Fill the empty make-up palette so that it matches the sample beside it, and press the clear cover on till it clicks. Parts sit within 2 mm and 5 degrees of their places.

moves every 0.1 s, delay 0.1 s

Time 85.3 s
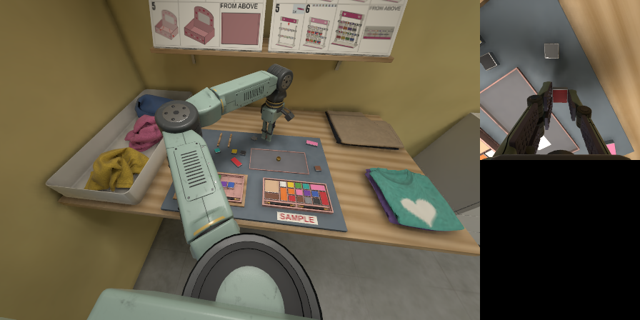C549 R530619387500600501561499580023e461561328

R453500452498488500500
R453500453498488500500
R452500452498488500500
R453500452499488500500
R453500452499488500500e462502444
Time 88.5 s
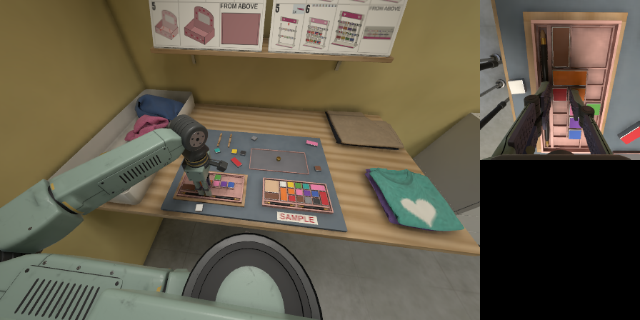C549 R470625326501600499512500599030e413564255

R504483501500500500508
R512490503
R524496506
R536498508500499501500
R546498510
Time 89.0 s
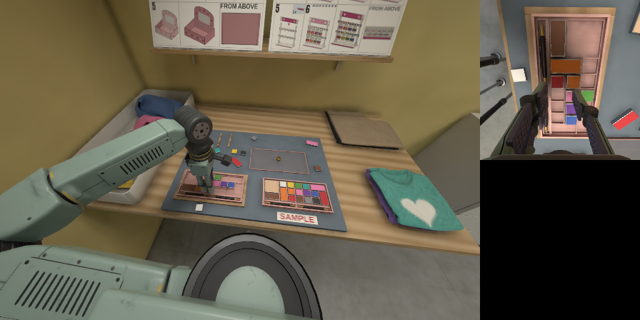C549 R475619327501600500512500599038e414560260

R555499512500499500500
R560500514500498499500
R562500514
R561500514500498500500
R561500514
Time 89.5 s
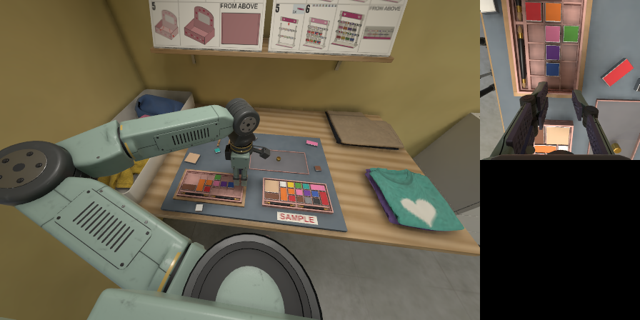C549 R504619333500600499509501600038e425554290

R562500514501499499500
R562500514501498499500
R560500514
R562500515501498499500
R561500515
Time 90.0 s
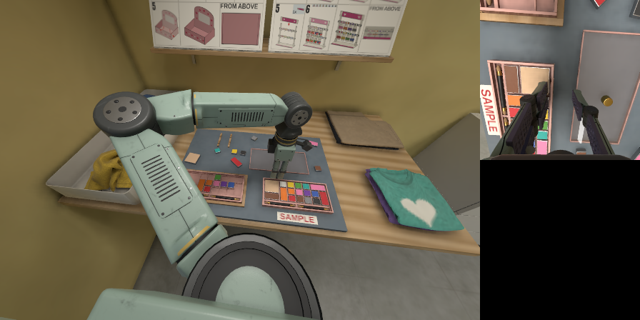C549 R540619342499600499506501600038e456550321

R562499514501499499500
R558500513500499500500
R553501513500498500500
R545502511
R534503509501499499500
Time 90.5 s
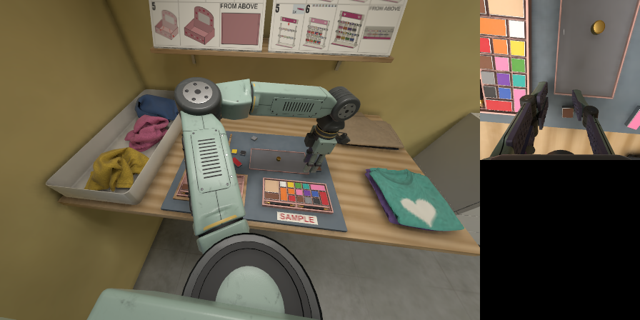C549 R571619348499600499502501600038e485551333

R523504506
R514506504
R507506503
R502507502
R500506501
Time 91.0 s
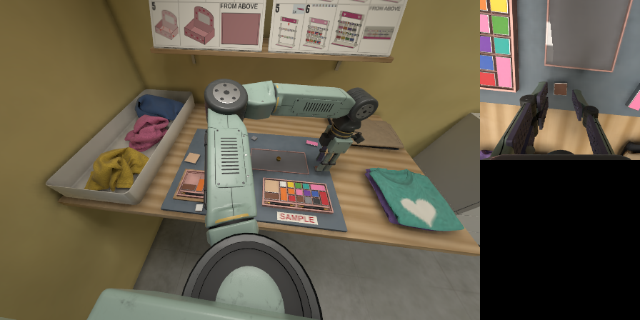C549 R580621351499600499502501600038e492553335

hold
hold
hold
R499504499500501500500
R499508499500502499500
R499509499500502499500
